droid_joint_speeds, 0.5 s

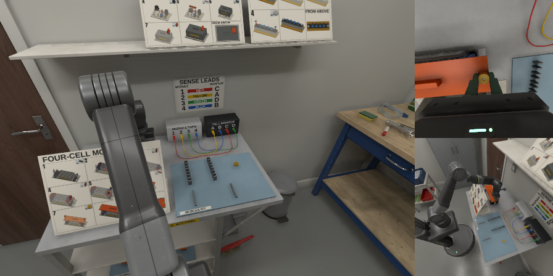R joints -4 52 62 0 66 15, 685 -22 117, 0 -1 -100, -19 -98 1, 23. Torso joints 523. Base. Camera -85 -32 711, 75 -30 -58, -37 -93 0

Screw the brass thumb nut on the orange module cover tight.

[0.00, 0.00, 0.00, 0.00, -0.01, 1.95, 1.00, 0.000, 0.000, 0.000, 0.000]
